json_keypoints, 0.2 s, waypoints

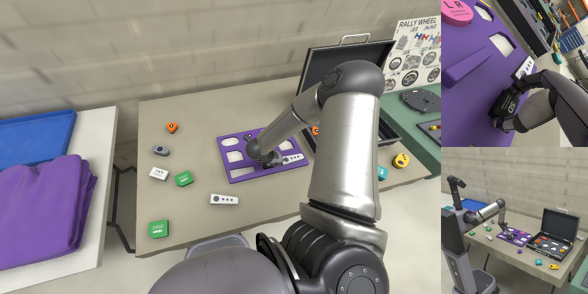R 383 -299 26, 1 0 -100, -1 -100 0, 43, tips 13 7 105, 20 63 106, 5 63 105, -9 36 47. Base. Head -14 57. Camera 118 -19 664, 52 -13 -84, -25 -97 0
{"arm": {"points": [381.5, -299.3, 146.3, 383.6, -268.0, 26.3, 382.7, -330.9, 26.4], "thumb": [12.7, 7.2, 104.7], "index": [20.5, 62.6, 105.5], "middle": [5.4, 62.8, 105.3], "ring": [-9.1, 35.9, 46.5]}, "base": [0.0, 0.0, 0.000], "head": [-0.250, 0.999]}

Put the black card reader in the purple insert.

{"arm": {"points": [383.4, -299.5, 146.2, 383.6, -275.1, 26.3, 383.2, -323.7, 26.2], "thumb": [13.7, 21.2, 103.7], "index": [19.5, 55.6, 104.5], "middle": [5.4, 55.9, 103.3], "ring": [-8.6, 35.5, 46.9]}, "base": [-0.2, 0.4, 0.000]}
